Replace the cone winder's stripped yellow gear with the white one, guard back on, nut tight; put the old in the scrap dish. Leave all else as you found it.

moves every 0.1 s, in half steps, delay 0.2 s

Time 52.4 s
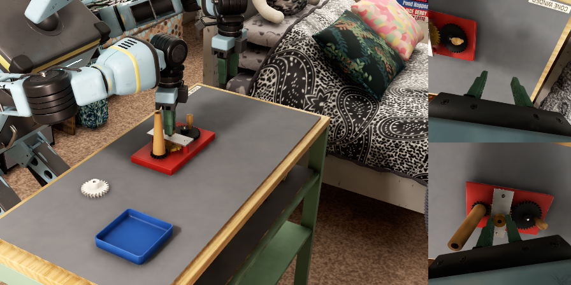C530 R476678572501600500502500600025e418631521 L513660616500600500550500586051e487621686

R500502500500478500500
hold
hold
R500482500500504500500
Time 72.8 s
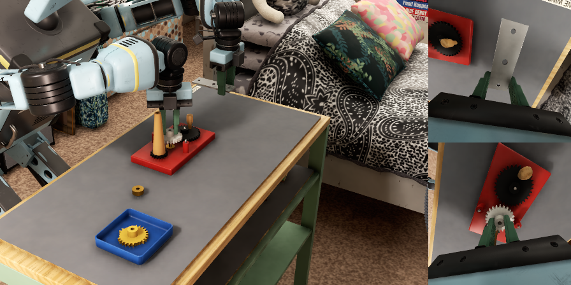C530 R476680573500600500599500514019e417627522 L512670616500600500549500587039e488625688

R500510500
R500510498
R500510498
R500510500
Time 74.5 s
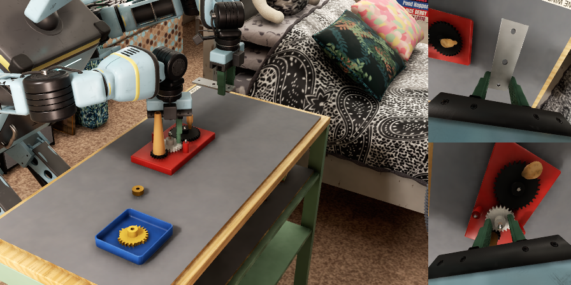C530 R476687573500600500599500514034e417631521 L512670616500600500549500587039e488625688

R500428500500496500500
R500406500500486500500
R500394500500478500500 L494500489
R502390500500476500500e493444524 L484500471
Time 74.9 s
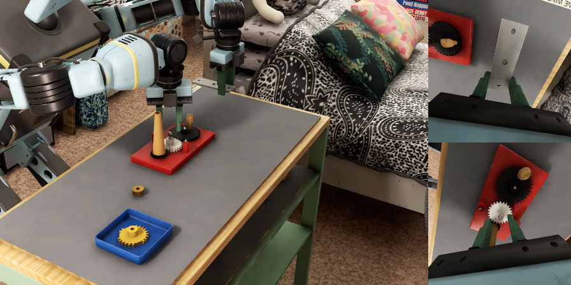C530 R476675573500600500599500517034e417626522 L512670616500600500549500587039e488625688

R497402484500476500500 L471500449
R485424458500474500500 L461500431
R477466431500474500500 L454500418
R474516416500476500500 L451500414e497486427
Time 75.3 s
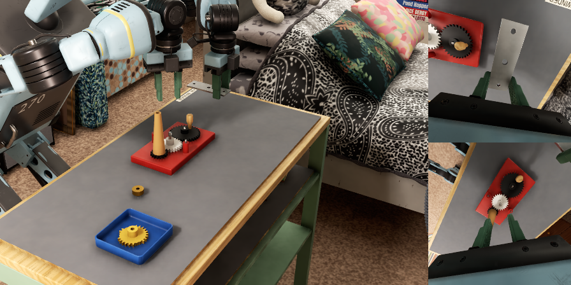C530 R475653570500600500594500535034e415616525 L508670608500600500549500587039e489624683

R471552412500476500500 L452500416
R472566416500474500500 L452500416
R473570422500474500500 L452502416
R473572422500476500500 L454502416
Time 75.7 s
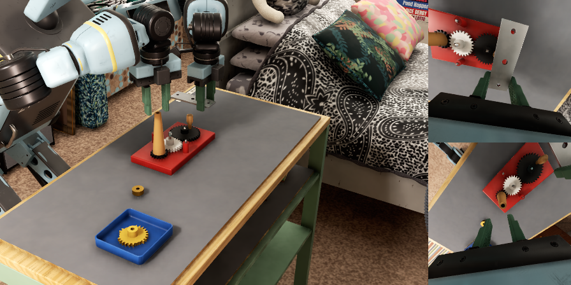C530 R469657552500600500585500552034e407618512 L497670589500600501549500587039e488622667

R475572421500476500503 L457512423
R476570423498476502500 L461530433e482510434
R479558437498480502500e460528466 L474540454e489514455
R484542454500486500500 L488540480e499518484
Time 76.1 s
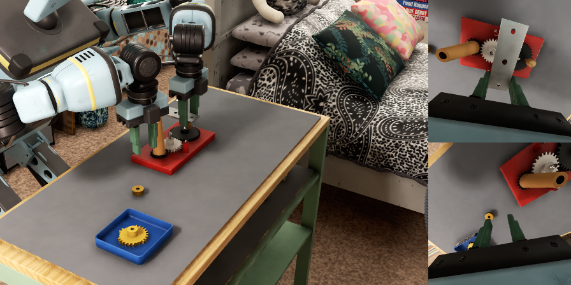C530 R464673534500600500573500568037e397629499 L487672571500600501549500587039e485623649

R492524471500490500500 L497528497e502510502
R496512489500496500500 Le502506500
hold
hold
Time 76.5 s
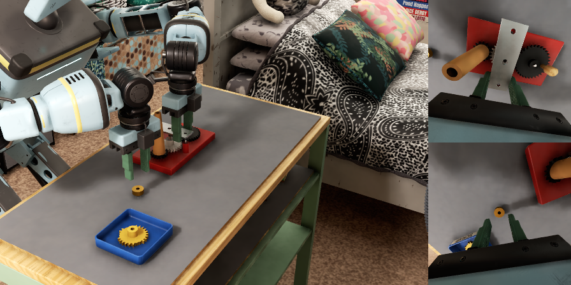C530 R461681525500600500566500575037e390634493 L485679567500600500549500587039e483625644

hold
L500502502
L500504500
L500506500
L500506500
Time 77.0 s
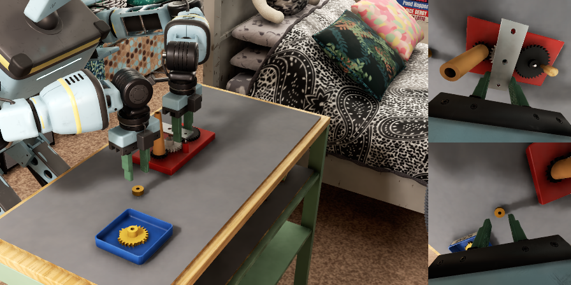C530 R461682525500600500566500575037e390634493 L485680567500600500549500587039e484626644

L500508500
L500508500
L500510500
L500510500
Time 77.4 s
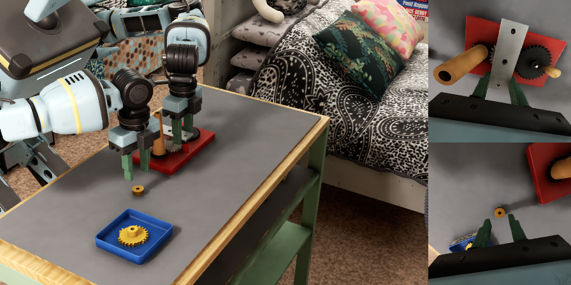C530 R461682525500600500566500575037e390634493 L485681567500600500549500587039e484627644

L500508500
L500508500
L500510500
L500510500
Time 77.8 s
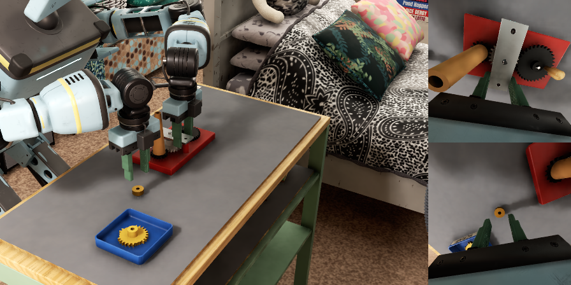C530 R461681525500600500566500575037e390634493 L485683567500600500549500587039e484628644

L498506500
hold
L500502500
hold
hold
